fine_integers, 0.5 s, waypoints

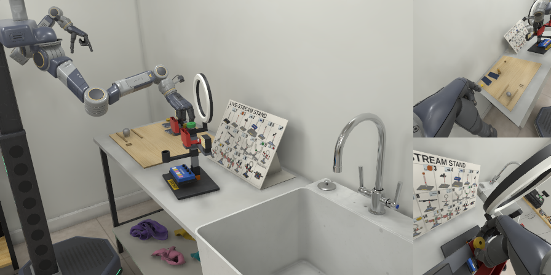R 528 -500 241, 0 0 -100, 34 -94 0, 21, tips 14 29 124, 23 66 125, 6 65 125, -10 40 61, -21 39 55. L 347 331 495, -8 -16 -98, -91 42 0, 62, tips 15 5 124, 15 -99 126, 6 -44 74, -10 -40 66, -21 -40 59. Base. Camera -224 -2049 828, 45 82 -36, 86 -50 -8
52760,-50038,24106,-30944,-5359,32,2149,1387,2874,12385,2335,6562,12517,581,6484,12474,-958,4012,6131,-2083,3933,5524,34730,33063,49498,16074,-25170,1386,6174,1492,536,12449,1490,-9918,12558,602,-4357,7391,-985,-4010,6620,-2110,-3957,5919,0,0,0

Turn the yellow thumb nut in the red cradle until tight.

52757,-50121,24199,-29786,10058,46,2222,1427,2738,12415,2329,6694,12527,580,6649,12480,-970,4036,6094,-2076,3913,5418,34748,33077,49495,16086,-25138,1403,6119,1493,461,12446,1493,-9822,12557,604,-4318,7334,-988,-4014,6636,-2079,-3959,5919,6,30,1
